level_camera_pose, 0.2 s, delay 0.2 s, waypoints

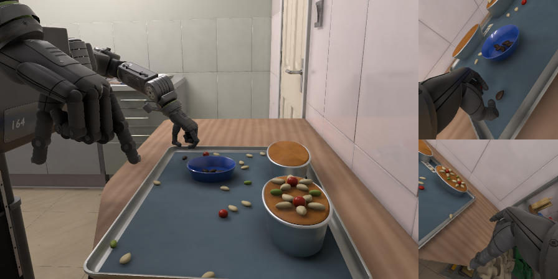R -129 107 322, 0 100 0, 100 0 -7, 61, tips 12 -11 103, 13 89 104, 5 36 62, -8 33 55, -18 33 50. L -82 312 978, -5 100 3, -91 -6 40, 13, tips 14 -20 90, 15 -56 91, 5 -37 62, -8 -34 55, -18 -33 50. Base. Camera 1273, -1 28 96, 100 2 0
R468527331500600500600500493061t500500500i500500500m500500500r500500500l500500500 L480578494495600503409494540013t500500500i500500500m500500500r500500500l500500500 B500500500

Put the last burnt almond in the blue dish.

R468527331500600501600500494061t500501500i500499500l501500499 L479580493500600500402500519013i500498500l500501499
